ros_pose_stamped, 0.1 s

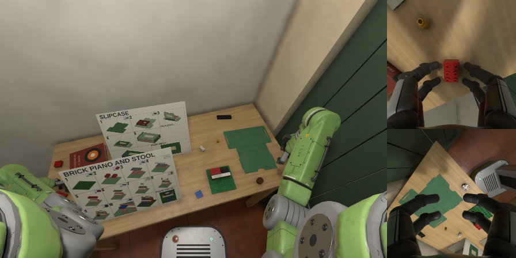R 419 -392 200, 1 0 -100, -87 49 0, 40, tips 18 -28 131, 18 28 130, -18 28 130, -18 -28 131. L 302 644 28, 0 -1 -100, -95 30 0, 45, tips 18 30 147, 18 -30 146, -18 -30 146, -18 31 147. Base. Head 0 55. Camera 103 1 864, 57 0 -82, 0 -100 0
right_pose: {position: {x: 0.4194, y: -0.3920, z: 0.2003}, orientation: {x: -0.504, y: 0.864, z: -0.001, w: 0.002}}
right_gripper: {position: 0.0397}
right_thumb: {thumb_x: 0.0184, thumb_y: -0.0277, thumb_z: 0.1308}
right_index: {index_x: 0.0184, index_y: 0.0279, index_z: 0.1303}
right_middle: {middle_x: -0.0184, middle_y: 0.0278, middle_z: 0.1303}
right_ring: {ring_x: -0.0184, ring_y: -0.0282, ring_z: 0.1307}
left_pose: {position: {x: 0.3017, y: 0.6438, z: 0.0280}, orientation: {x: 0.591, y: -0.807, z: 0.003, w: 0.001}}
left_gripper: {position: 0.0450}
left_thumb: {thumb_x: 0.0184, thumb_y: 0.0305, thumb_z: 0.1470}
left_index: {index_x: 0.0184, index_y: -0.0305, index_z: 0.1465}
left_middle: {middle_x: -0.0184, middle_y: -0.0303, middle_z: 0.1463}
left_ring: {ring_x: -0.0184, ring_y: 0.0306, ring_z: 0.1467}
base: {forward: 0.0000, left: 0.0000, turn_left: 0.000}
head: {pan: 0.000, tilt: 0.961}

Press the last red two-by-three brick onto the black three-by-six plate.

right_pose: {position: {x: 0.4195, y: -0.3920, z: 0.2002}, orientation: {x: -0.504, y: 0.864, z: -0.001, w: 0.002}}
right_gripper: {position: 0.0398}
right_index: {index_x: 0.0184, index_y: 0.0280, index_z: 0.1303}
right_middle: {middle_x: -0.0184, middle_y: 0.0279, middle_z: 0.1302}
right_ring: {ring_x: -0.0184, ring_y: -0.0282, ring_z: 0.1306}
left_pose: {position: {x: 0.3023, y: 0.6439, z: 0.0229}, orientation: {x: 0.591, y: -0.807, z: 0.003, w: 0.000}}
left_gripper: {position: 0.0447}
left_index: {index_x: 0.0184, index_y: -0.0306, index_z: 0.1464}
left_middle: {middle_x: -0.0184, middle_y: -0.0304, middle_z: 0.1463}
left_ring: {ring_x: -0.0184, ring_y: 0.0308, ring_z: 0.1467}
base: {forward: 0.0001, left: -0.0001, turn_left: 0.000}
head: {pan: 0.002, tilt: 0.960}
